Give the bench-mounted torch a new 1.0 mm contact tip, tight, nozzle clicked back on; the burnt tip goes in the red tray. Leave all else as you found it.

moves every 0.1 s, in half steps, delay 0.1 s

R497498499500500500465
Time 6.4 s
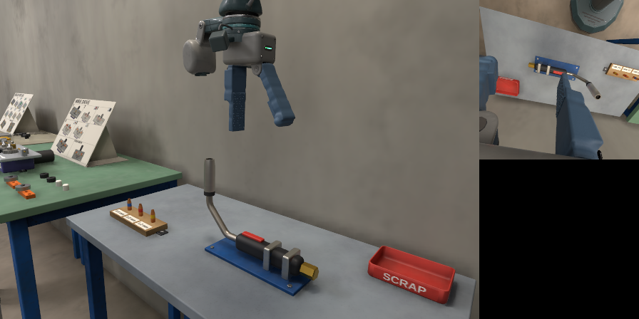C513 R500520386499600500428499570090e422407358

R493502512500526500500
R485510534500564500500
R480514545500592500500
R480514545501600497500
R483512539501602497500
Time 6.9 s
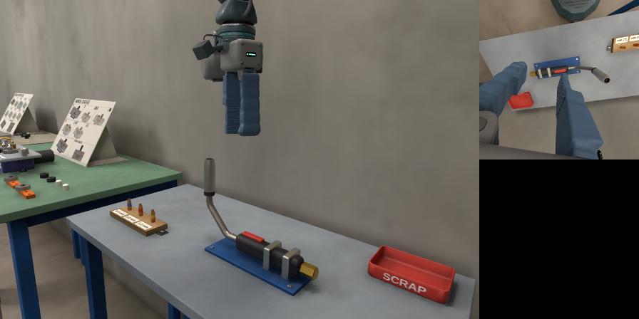C513 R498522392499600500461499592055e423408361

R485512538502602499500
R485512538502602499500
R484512536502600499500
R484510536501600497500
R484510536501602497500
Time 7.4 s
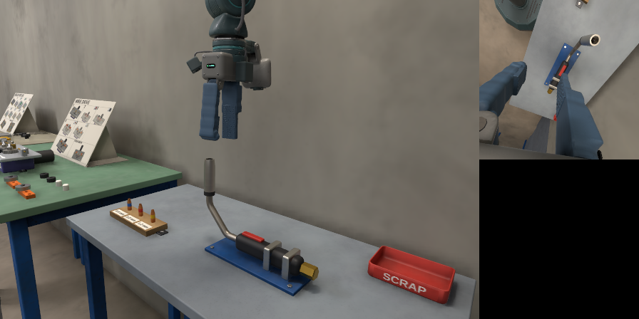C513 R494526403500600500558500582055e423409366

R484510536502602499500
R484512536502602499500
R484512536500602500500
R483512539500602500500
R482512542501600497500
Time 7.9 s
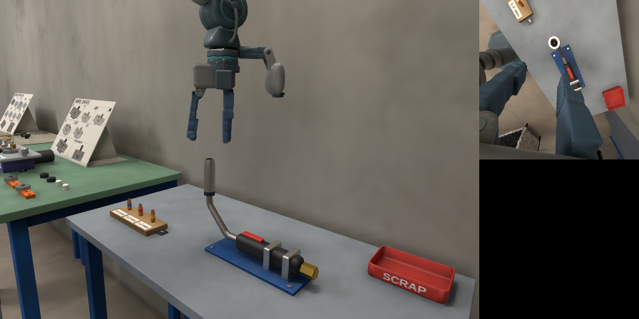C513 R490530413500600500600500502055e423411371

R482514544501598497500
R483512535500572500500
R491506518500534500500
hold
hold
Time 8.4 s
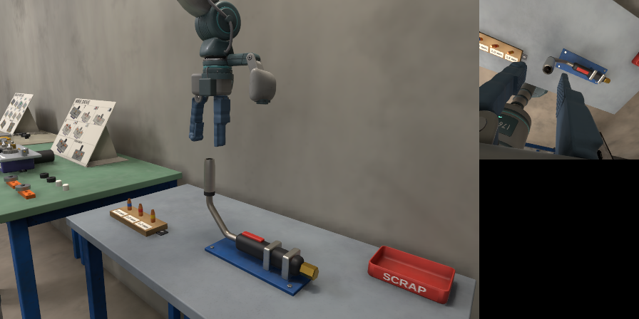C513 R488533421501600499583499444055e423413376

hold
hold
hold
R497494499
hold
hold
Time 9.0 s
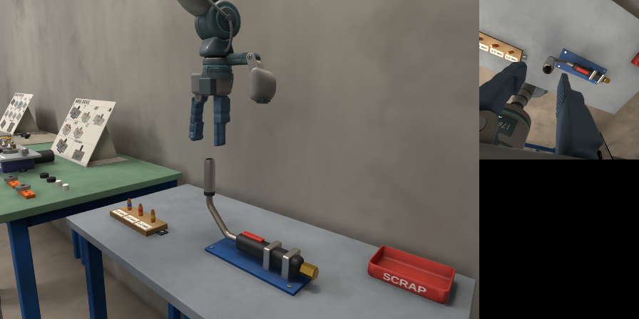C513 R488533421501600499584499445055e423413376

R497498499
hold
R496504500
R491524504
R488546508
R488556508
R491556504
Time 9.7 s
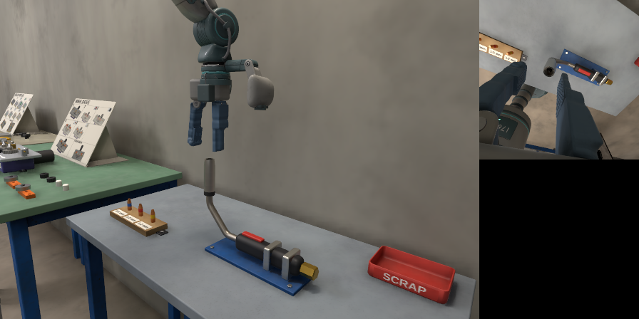C513 R487536421501600499584499445055e424415378

R492554502
R494550501
R496538500
R496524500
hold
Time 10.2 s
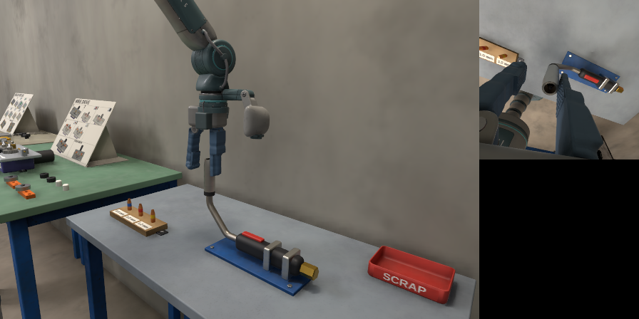C513 R485551422501600499584499445055e429420382

R497502499
hold
R497498499
R497496499500500500460
R497496499500500500460
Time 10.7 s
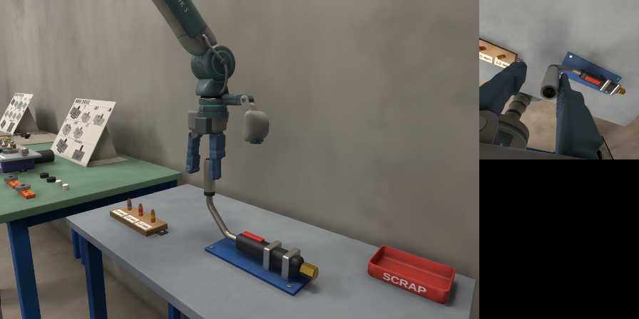C513 R485553422501600499584499445055e430421383

R497496499500500500460
R497498499500500500460
R497498499500500500474
hold
R499494498
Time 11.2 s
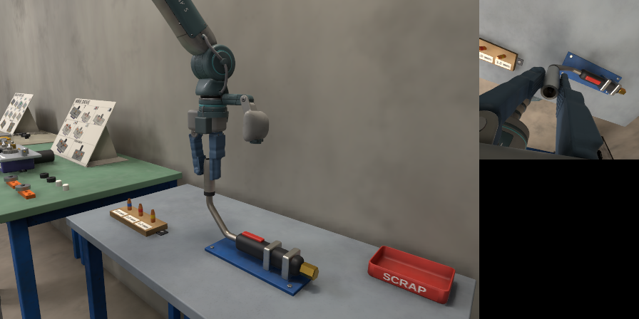C513 R485553422500600499584499445026e430421383

R499482498
R499464498
R499432498
R499404498
R500392500
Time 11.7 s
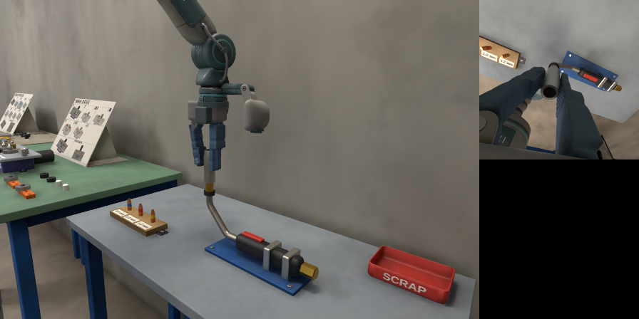C513 R485545422501600499584499445025e427418381

R503402505
R511430514
R519468522
R532516534500498500500
R538554542
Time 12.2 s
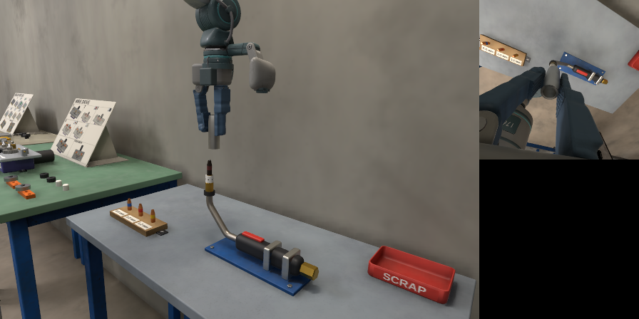C513 R488528426500600499584499445025e422413377

R541584544
R540600545502498499500
R535610541
R533614535
R528618531
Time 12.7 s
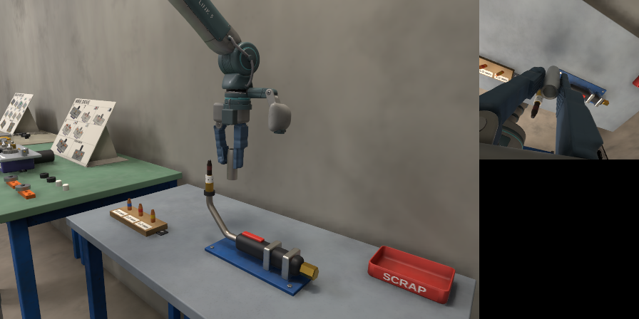C513 R499552437499600499584500447025e436431389

R522618527
R513612518
R510600511
R504574505
R500546500
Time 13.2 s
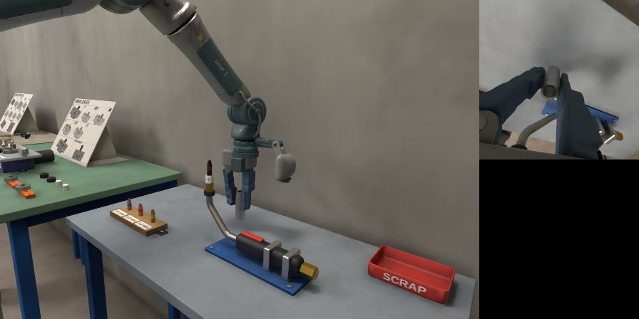C513 R504582442500600499584500446025e446453397

R497518499
hold
hold
R497500499500498500520
hold
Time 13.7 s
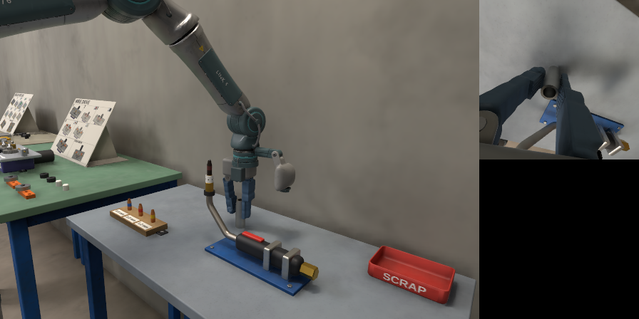C513 R504586442500600500584500447025e447457398

hold
R497498499
R497490499
R499458498
R501422497
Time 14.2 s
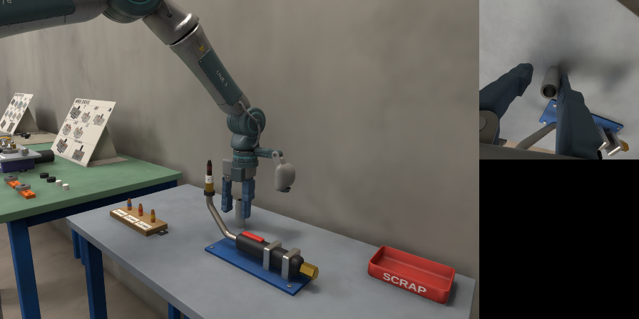C513 R504586442500600500585500447046e447457398

R499394494500504500500
R491384491500506500500
R481380483498508501500
R469386473498508501500
R457394461498510501500
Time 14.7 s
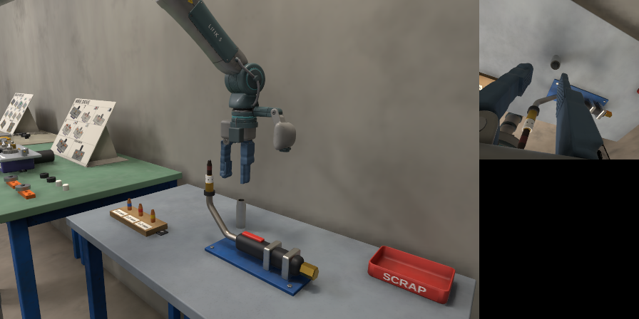C513 R503560440501600500583499444046e441440393

R445406451498510501500
R436428442500510500500
R433452439500510500500
R443482447499508503500
R460510464
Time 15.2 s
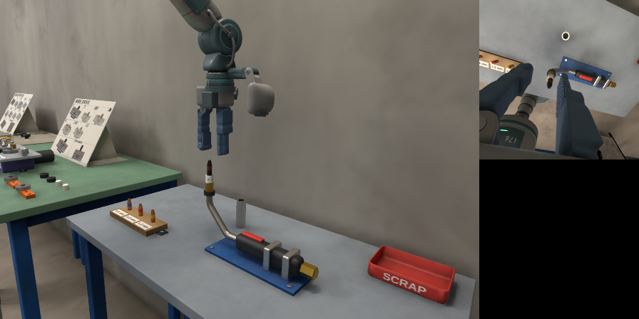C513 R489539427502600500577499437046e427418381

R480538481
R490552494498502501500
R494548501
R493534503500500500500
R494516501
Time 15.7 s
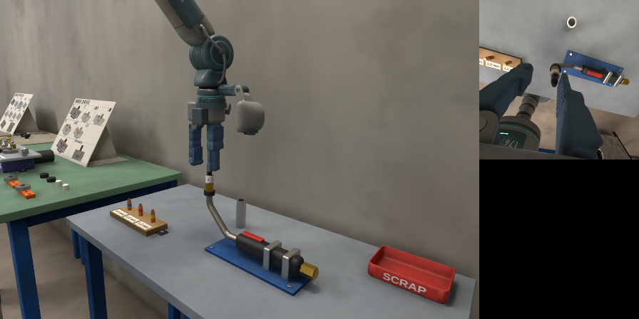C513 R484549423500600499576499435046e427418381

hold
hold
R497496499500500500460
R497498499500500500460
R497498499500500500460
R497498499500500500466
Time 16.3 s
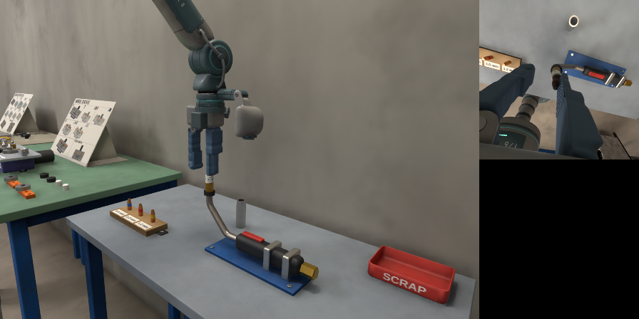C513 R483551423500600499576499435034e428419382

hold
hold
R500496500500488500500
R499496503500446500500
R500496504500402500500
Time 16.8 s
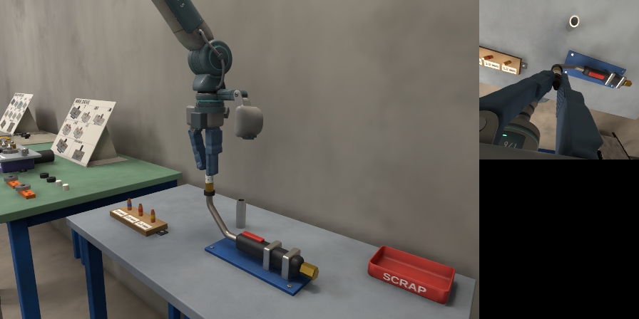C513 R483551423500600499577499436010e428420382

R498496505500380500500
R496496506500376500500
R496496506501376502500
R494496505499378503500
R492496506498378501500
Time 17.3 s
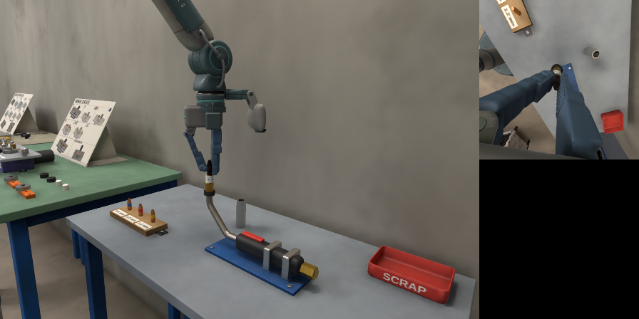C513 R484551424501600500594499533010e428420383

R491496504500376500500
R488496503498376501500
R487496502498378501500
R487496500498378501500
R488496497498378501500
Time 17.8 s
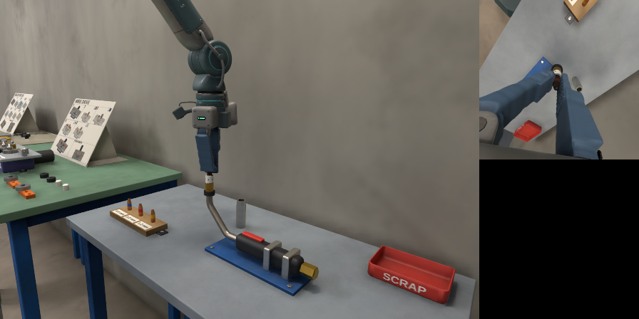C513 R483550426501600501511499599010e428419383

R487496495498378501500
R488496494498378501500
R489496492497376499500
R491496491497376499500
R491496491497378499500
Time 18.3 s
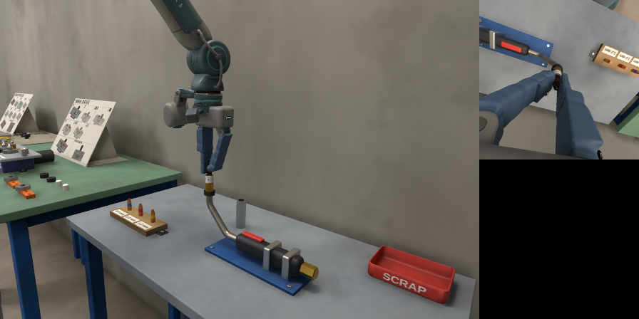C513 R481550425500600501415499553010e427419383

R493496490497378499500
R495496489497378499500
R497496490497378499500
R500496491497376499500
R500496491497376499500
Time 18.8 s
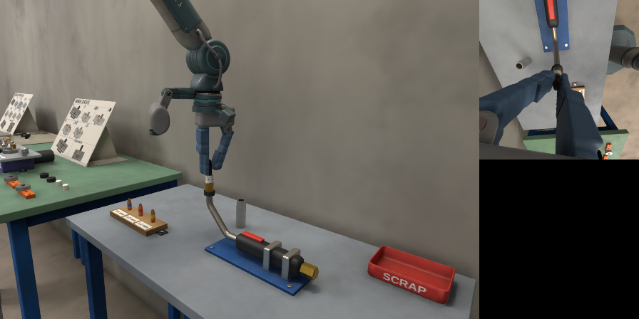C513 R481550424499600501415499447010e427419382

R503496492498378496500
R504494494499378498500
R505492496499378498500
R504492498499388498500
R502492499499432498500
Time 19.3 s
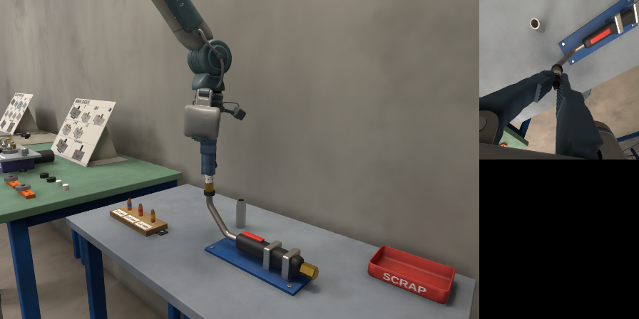C513 R482550423499600499511499401010e428419382

R500492500502476499500
R499492498502496499500
hold
hold
R499492498502500499511
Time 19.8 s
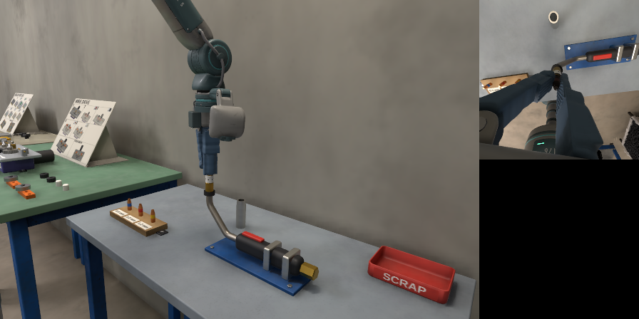C513 R482550423500600499541499409010e428419382

hold
hold
hold
R496500500500512500500
R494502496500556500500
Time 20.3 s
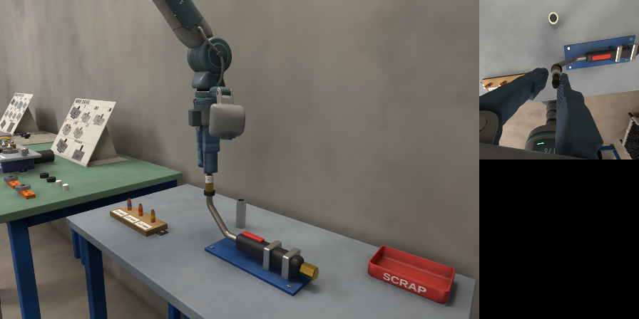C513 R483549423500600500541500409021e427419382

R493502495500598500500
R491500495500620500500
R490498498500624500500
R490498503500624500500
R489498505500622500500
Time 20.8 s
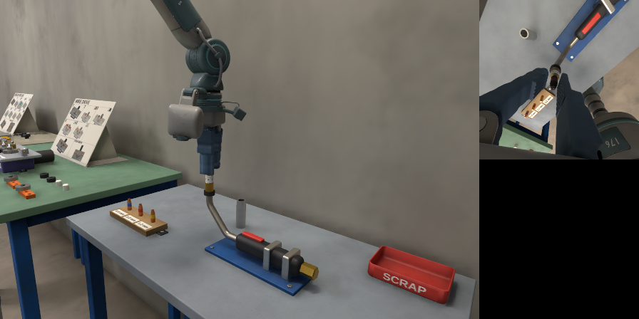C513 R481550422500600500461500408021e427418382

R492498506500622500500
R493498508500624500500
R495498509502624499500
R497498508502624499500
R501498506502622499500
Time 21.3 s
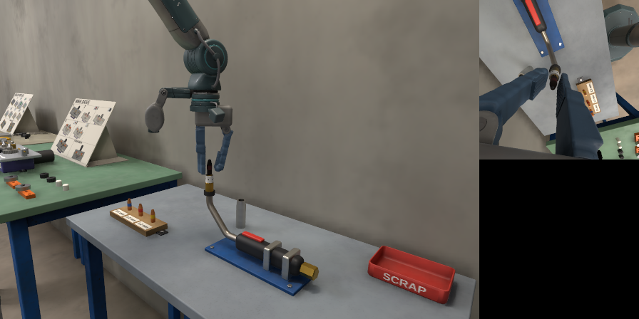C513 R480550424500600500400500495021e426419383

R503498505502622499500
R503498505502624499500
R504496505502624499500
R506496504502622499500
R507496501502622499500
